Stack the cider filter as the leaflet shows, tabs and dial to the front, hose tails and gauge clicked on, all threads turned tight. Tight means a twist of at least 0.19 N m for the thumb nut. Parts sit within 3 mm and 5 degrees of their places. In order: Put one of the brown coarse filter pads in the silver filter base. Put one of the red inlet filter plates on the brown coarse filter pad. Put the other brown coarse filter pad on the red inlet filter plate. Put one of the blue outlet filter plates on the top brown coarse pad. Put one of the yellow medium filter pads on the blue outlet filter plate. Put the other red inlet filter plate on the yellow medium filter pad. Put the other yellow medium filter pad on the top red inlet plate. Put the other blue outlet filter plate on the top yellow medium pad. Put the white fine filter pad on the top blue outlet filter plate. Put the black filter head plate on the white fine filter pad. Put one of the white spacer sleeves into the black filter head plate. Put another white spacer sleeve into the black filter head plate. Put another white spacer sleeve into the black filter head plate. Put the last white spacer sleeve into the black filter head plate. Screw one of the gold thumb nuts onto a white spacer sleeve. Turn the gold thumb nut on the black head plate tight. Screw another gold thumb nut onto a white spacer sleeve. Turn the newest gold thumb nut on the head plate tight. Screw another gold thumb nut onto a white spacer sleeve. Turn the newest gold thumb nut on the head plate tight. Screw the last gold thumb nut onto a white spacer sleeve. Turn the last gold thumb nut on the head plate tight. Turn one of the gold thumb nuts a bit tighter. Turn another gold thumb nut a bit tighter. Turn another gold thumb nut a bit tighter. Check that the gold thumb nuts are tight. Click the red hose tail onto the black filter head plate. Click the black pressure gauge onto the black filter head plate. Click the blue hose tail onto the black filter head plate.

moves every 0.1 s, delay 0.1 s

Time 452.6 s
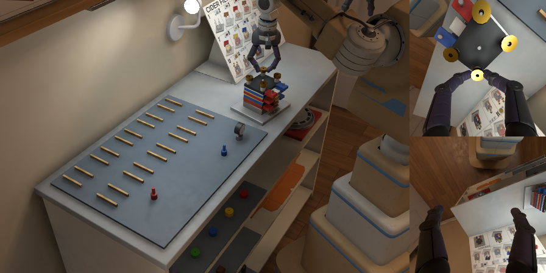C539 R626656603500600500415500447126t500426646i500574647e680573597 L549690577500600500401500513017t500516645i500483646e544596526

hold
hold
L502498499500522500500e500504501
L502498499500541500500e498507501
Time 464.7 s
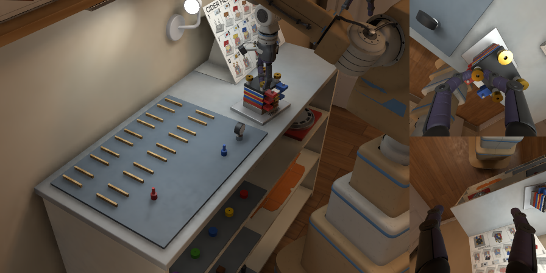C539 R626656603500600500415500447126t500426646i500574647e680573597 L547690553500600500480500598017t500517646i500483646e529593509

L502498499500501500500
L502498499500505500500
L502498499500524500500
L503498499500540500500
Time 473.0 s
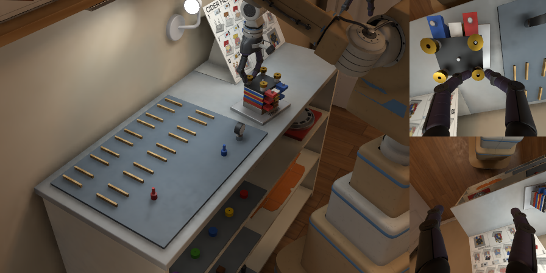C539 R626656603500600500415500447126t500426646i500574647e680573597 L537690563500600500432500427024t500521646i500481646e531597514

L502498498500478500500i500497500
L501499498t500501500
hold
Lt500496500i500504500
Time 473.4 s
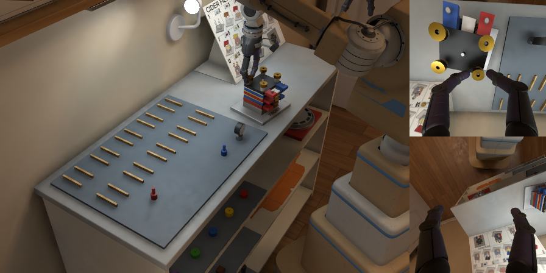C539 R626656603500600500415500447126t500426646i500574647e680573597 L537690563500600500452500412031t500524646i500477646e530599514

hold
Lt500496500i500504500
Lt500496500i500504500
Lt500496500i500504500
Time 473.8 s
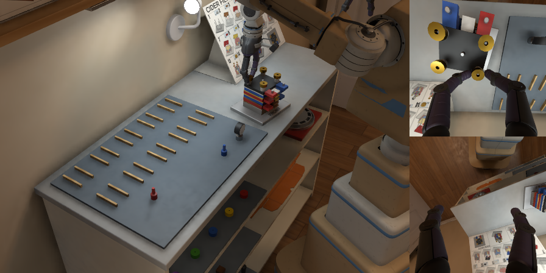C539 R626656603500600500415500447126t500426646i500574647e680573597 L537690563500600500452500412022t500520646i500481646e530599514

Lt500501500i500504500
Lt500496499i500506498
Lt500488495i500518492
Lt500479491i500528486
Lt500479490i500529485
Lt500479491
Li500529485
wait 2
L502498499500523501500
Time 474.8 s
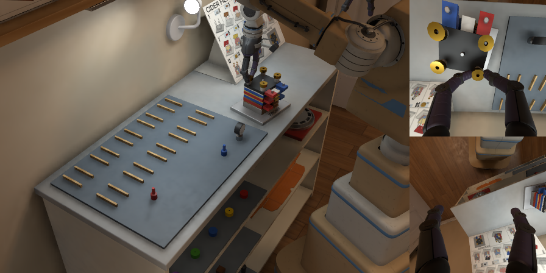C539 R626656603500600500415500447126t500426646i500574647e680573597 L537690563500600500452500412017t500517645i500484646e530599514

L502498499500542501500e505492503
L501498499500531500500
L499498501501512500500
hold
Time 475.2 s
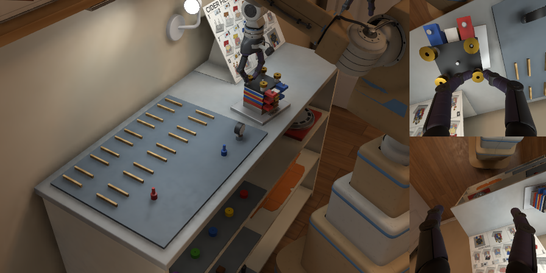C539 R626656603500600500415500447126t500426646i500574647e680573597 L537690562500600500421500438016t500517645i500484645e531596514

L499498503
Lt500485494i500522491
Lt500495498i500508497
Lt500501500i500499500
Lt500503500i500497500
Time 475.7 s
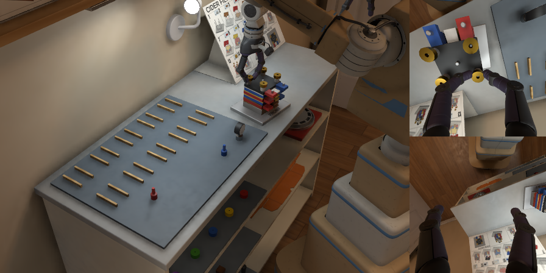C539 R626656603500600500415500447126t500426646i500574647e680573597 L537690562500600500421500439017t500518646i500484646e531596514

Lt500504500i500495500
Lt500505500i500494500
hold
hold
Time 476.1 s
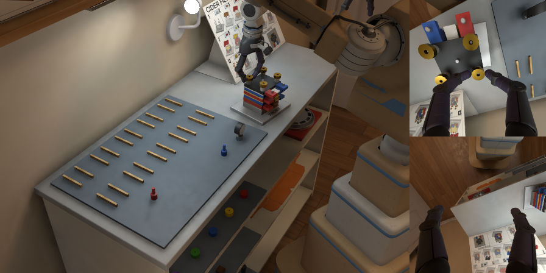C539 R626656603500600500415500447126t500426646i500574647e680573597 L537690564500600500421500439029t500524646i500478646e531596514

hold
hold
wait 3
L501499498
hold
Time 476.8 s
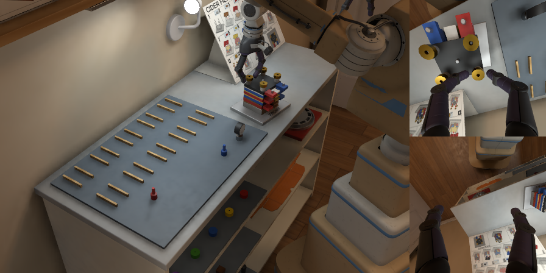C539 R626656603500600500415500447126t500426646i500574647e680573597 L537690563500600500421500439032t500525646i500476646e531596514

hold
hold
L501490499
L504483500500497500500
L518484502500484500500
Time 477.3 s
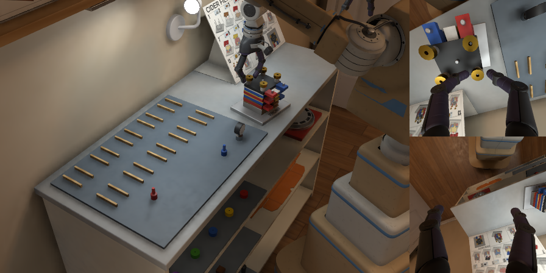C539 R626656603500600500415500447126t500426646i500574647e680573597 L537688563500600500421500438032t500525646i500476646e531595513

L534489503500469500500
L543494505500459500500e513503517
L546497506499456500500e516504520
L536499504500466500500e515501516
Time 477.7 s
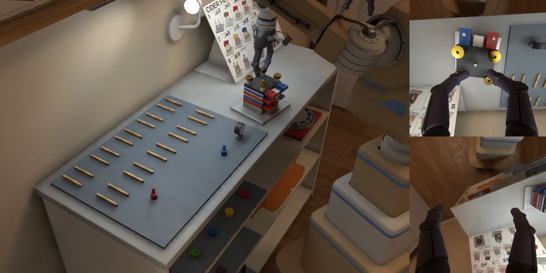C539 R626656603500600500415500447126t500426646i500574647e680573597 L549684565499600501452500412032t500525646i500476646e534594516

L523499502500477500500e511498510
L511499500500488499500e506498505
L504499499
hold
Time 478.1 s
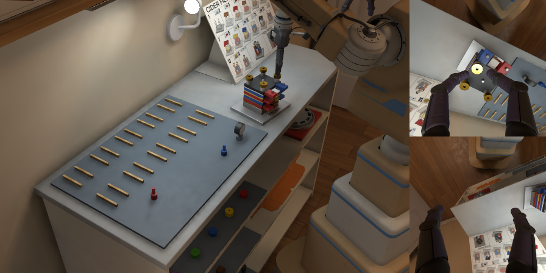C539 R626656603500600500415500447126t500426646i500574647e680573597 L560684566499600500488500401032t500525646i500476646e539594521

hold
L501505500500502500500
L501511500500503500500
L500513500
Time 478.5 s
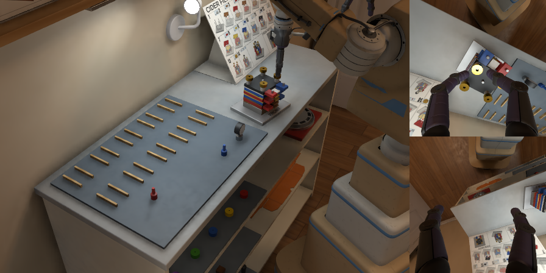C539 R626656603500600500415500447126t500426646i500574647e680573597 L560685567500600500486500401032t500525646i500476646e539595521

L500511499
hold
hold
L501499499
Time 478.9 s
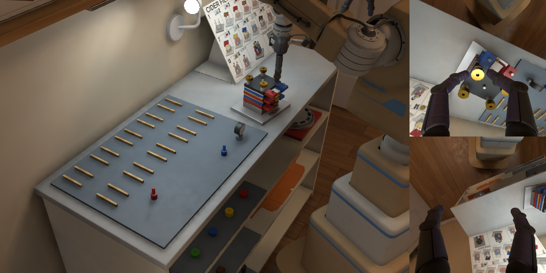C539 R626656603500600500415500447126t500426646i500574647e680573597 L560690567500600500485500401032t500525646i500476646e538598522

Lt500495500i500504500
hold
Lt500495500
Lt500495500i500504500
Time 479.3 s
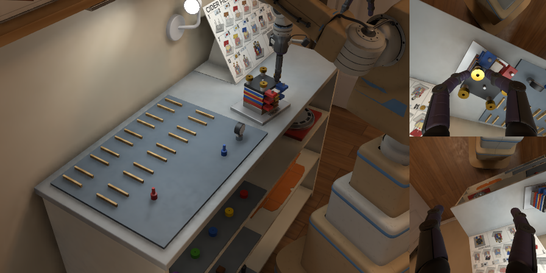C539 R626656603500600500415500447126t500426646i500574647e680573597 L560690567500600500485500401025t500521646i500479646e538598522

Lt500495500i500504501
Lt500501500
Lt500495498i500506498
Lt500487494i500518492
Lt500479491i500527486
Lt500478490i500529485
hold
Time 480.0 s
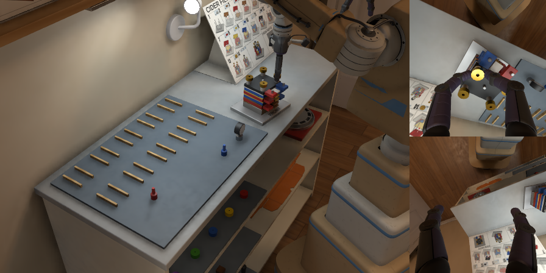C539 R626656603500600500415500447126t500426646i500574647e680573597 L560690567500600500485500401018t500518645i500483646e538598522

Lt500481492i500525488
Lt500480491i500527487
Lt500479491i500529486
hold
L502498499500504500500
L502498499500520500500
L502498499500534500500
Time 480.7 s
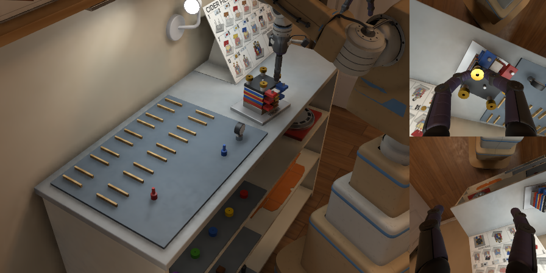C539 R626656603500600500415500447126t500426646i500574647e680573597 L559690567500600500479500402018t500517645i500482646e538598522

L502498499500526500500
hold
hold
hold
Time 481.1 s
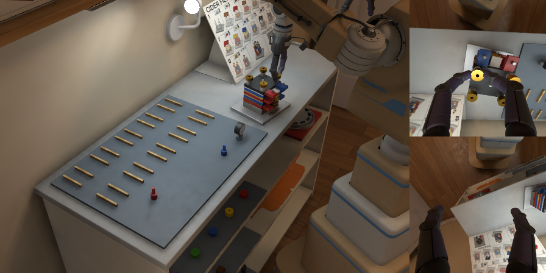C539 R626656603500600500415500447126t500426646i500574647e680573597 L560690567500600500452500412017t500516645i500483646e539597522

hold
L501498499500523500500e504494501
L501498499500542500500
L501498499500531500500
L501498499500512500500
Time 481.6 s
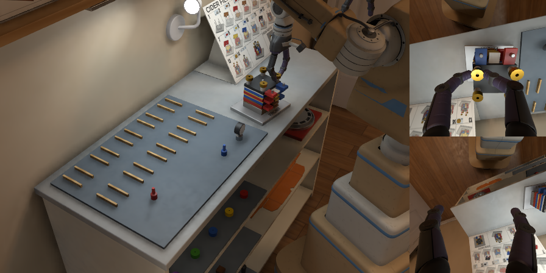C539 R626656603500600500415500447126t500426646i500574647e680573597 L560690567500600500428500431017t500517645i500483646e540595522

hold
hold
Lt500484493i500523490
Lt500495498i500508497
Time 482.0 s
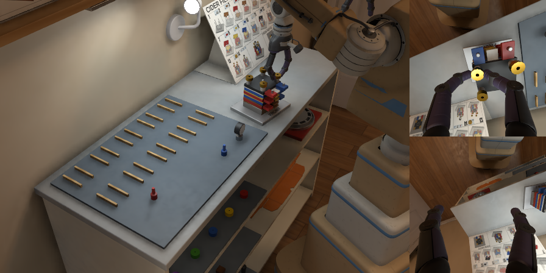C539 R626656603500600500415500447126t500426646i500574647e680573597 L560690567500600500421500438018t500517646i500483646e540594522

Lt500501500i500499500
Lt500503500i500497500
Lt500504500i500495500
Lt500506500i500494500
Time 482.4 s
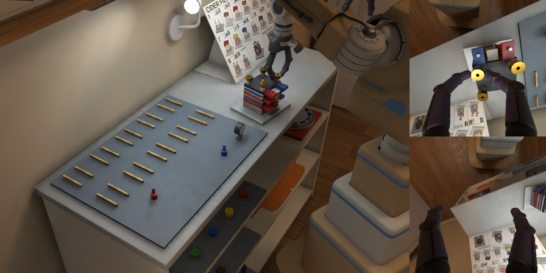C539 R626656603500600500415500447126t500426646i500574647e680573597 L560690567500600500421500439024t500520646i500480646e540594522

Li500496500
Lt500502500
hold
hold
L500490499
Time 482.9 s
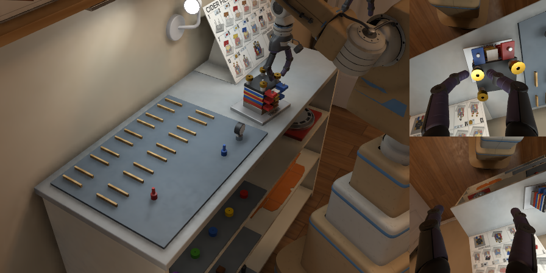C539 R626656603500600500415500447126t500426646i500574647e680573597 L560690567500600500421500439033t500525646i500475646e540594522

L498482496t500495500i500504500
L490480482501498500500
L481481468500496500500t500495500i500504500e480486470
L474484459500494500500t500497500i500504500e477488463
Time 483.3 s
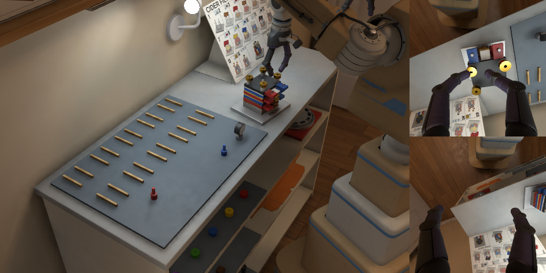C539 R626656603500600500415500447126t500426646i500574647e680573597 L557684562500600501422500437026t500521646i500478646e537590518

L472487455499494500500t500497499i500503499e475492458
L471487453499494500500t500491497i500513496e476495454
L471487454499493500500t500496499i500505499e480497453
L469489455499492500500t500491497i500513496e482501451
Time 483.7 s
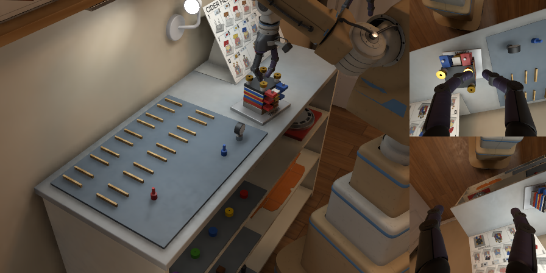C539 R626656603500600500415500447126t500426646i500574647e680573597 L544678543500600501428500430011t500514644i500486644e527586499

L468494459499490500500t500505502i500495503e485506455
L470508476499487500500
L473523495499484501500i500492503
L478534513499482501500
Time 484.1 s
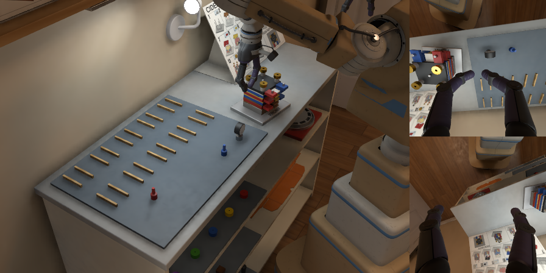C539 R626656603500600500415500447126t500426646i500574647e680573597 L531679529501600501441501419015t500517646i500485646e520589480

L484537523500483501500e496526528
L489530520500488501500e498524525
L494518513500492501500
L498507506501496501500
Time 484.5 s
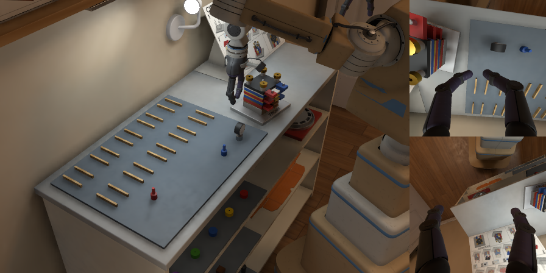C539 R626656603500600500415500447126t500426646i500574647e680573597 L524694537500600499460499409018t500518646i500483647e518599489

hold
hold
hold
hold
hold
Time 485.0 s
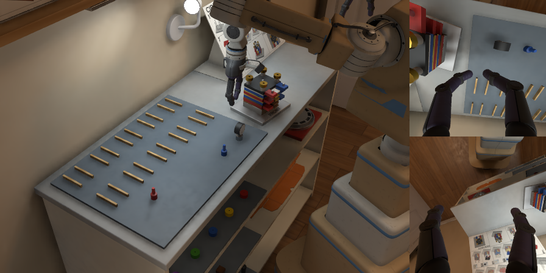C539 R626656603500600500415500447126t500426646i500574647e680573597 L523695538500600500462500408018t500518646i500483647e518600490

hold
L502498500
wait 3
B499501500
B497506500
B495513500
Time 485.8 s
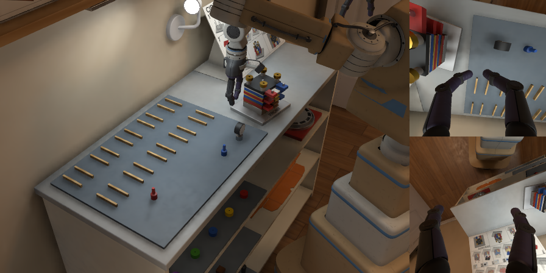C539 R626656602500600500415500447126t500426646i500574647e679573596 L523695538500600500462500408018t500518646i500483647e517600489

B492520500
B488527500
B485532500
B483538500
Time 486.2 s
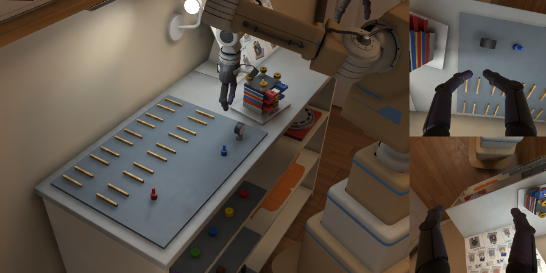C539 R620656594500600500415500447126t500426646i500574647e675573589 L517695529500600500462500408019t500518646i500483647e513600483

B481543501
B479548501
B478550500
B477553500
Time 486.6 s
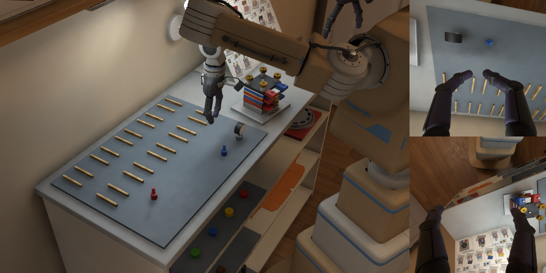C539 R608656576500600500415500447126t500426646i500574647e664573573 L505695512500600500462500408019t500518646i500483647e502600466

B476555500
B476554500
B476555501
B477552501
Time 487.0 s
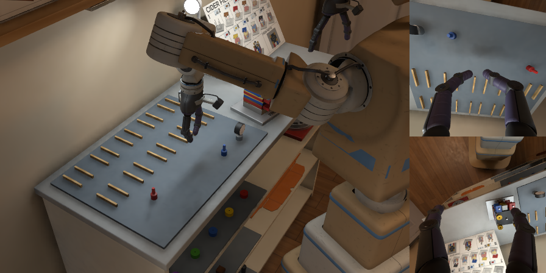C539 R593656555500600500415500447126t500426646i500574647e649573552 L490695490500600500462500408019t500518646i500483647e487600445

B477551500
B479548500
B480545500
B483539500
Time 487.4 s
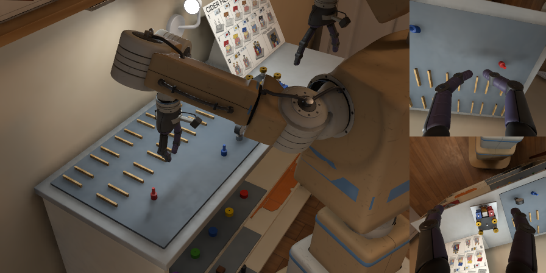C539 R579656535500600500415500447126t500426646i500574647e635573532 L477695470500600500462500408019t500518646i500483647e473600425

B486533500
B488528500
B490522500
B493515500
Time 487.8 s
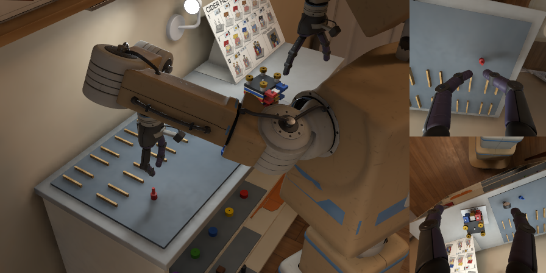C539 R571656523500600500415500447126t500426646i500574647e626573518 L468695458500600500462500408019t500518646i500483647e464600411

B496508500
hold
hold
hold
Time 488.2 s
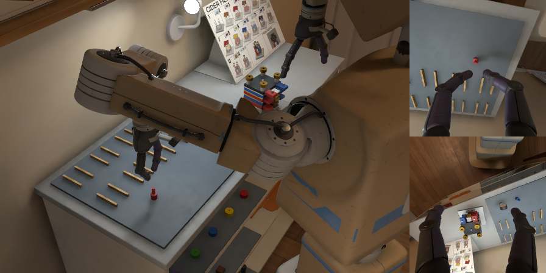C539 R569656520500600500415500447126t500426646i500574647e624573514 L467695455500600500462500408019t500518646i500483647e462600407

hold
hold
hold
hold
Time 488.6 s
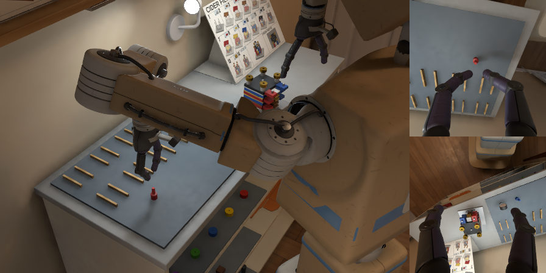C539 R569656520500600500415500447126t500426646i500574647e623573514 L467695455500600500462500408019t500518646i500483647e462600407

L502504501
L502511502
L502522503e498518508
L501530503e498525510
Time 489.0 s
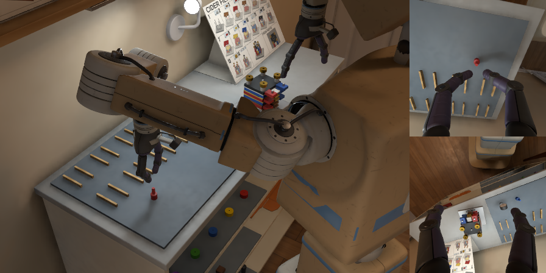C539 R569656520500600500415500447126t500426646i500574647e624573514 L467699456500600500462500408019t500518646i500483647e462602408

L501529501500500500500
L502523500
L502515500
L502508500
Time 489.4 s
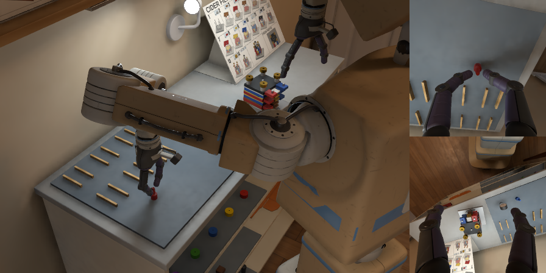C539 R569656520500600500415500447126t500426646i500574647e624573514 L467711457500600499462500408019t500518646i500483647e461610411

L501503499
hold
hold
Lt500495500i500505500
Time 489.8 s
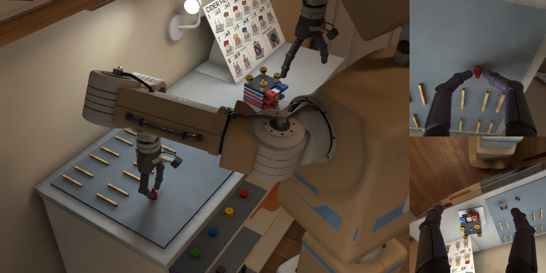C539 R569656520500600500415500447126t500426646i500574647e624573514 L467713456500600500462500408019t500518646i500483647e461612412

hold
Lt500495500i500505500
Lt500495500i500505500
Lt500495500i500505500
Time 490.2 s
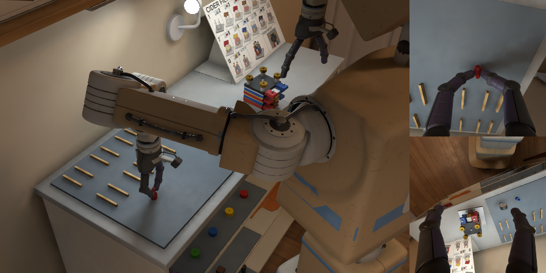C539 R569656520500600500415500447126t500426646i500574647e624573514 L467713457500600500462500408009t500513646i500487647e461612412

Lt500495500i500505500
Lt500497498i500505497
Lt500493496i500513494
Lt500488493i500519490
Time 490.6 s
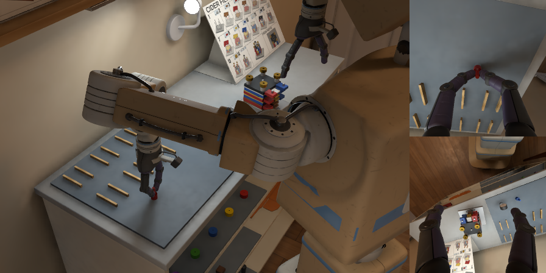C539 R569656520500600500415500447126t500426646i500574647e624573514 L467713457500600500462500408005t500511646i500489647e461612412

hold
Lt500488494i500519491
Lt500488495
hold
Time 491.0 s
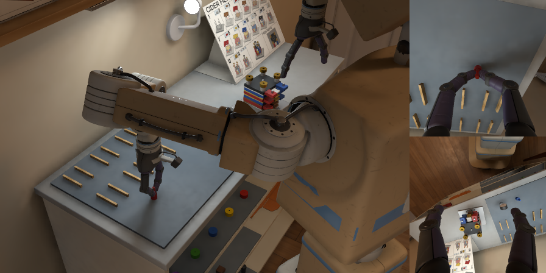C539 R569656520500600500415500447126t500426646i500574647e624573514 L467713457500600500462500408003t500509645i500490646e461612412

hold
hold
hold
L501498499
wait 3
L501493499
